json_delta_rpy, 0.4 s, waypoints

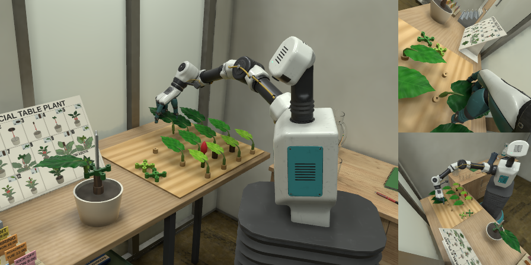R 572 -511 124, 4 -1 -100, 68 74 2, 58, tips 15 -4 125, 15 93 126, 6 44 64, -10 42 58, -22 41 52. Base. Camera 134 1168 823, 16 -90 -40, -98 -19 6

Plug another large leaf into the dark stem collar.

{"arm": {"position": {"x": 23.6, "y": 21.6, "z": 155.0}, "rotation": {"roll": -0.8, "pitch": -0.9, "yaw": -26.2}, "grip": 0.45, "thumb": {"thumb_x": -0.1, "thumb_y": 5.5, "thumb_z": 1.1}, "index": {"index_x": 0.5, "index_y": -5.8, "index_z": 0.9}, "middle": {"middle_x": 0.0, "middle_y": 0.1, "middle_z": 0.0}, "ring": {"ring_x": -0.2, "ring_y": 0.2, "ring_z": -0.2}, "little": {"little_x": 0.4, "little_y": 0.0, "little_z": -0.1}}}
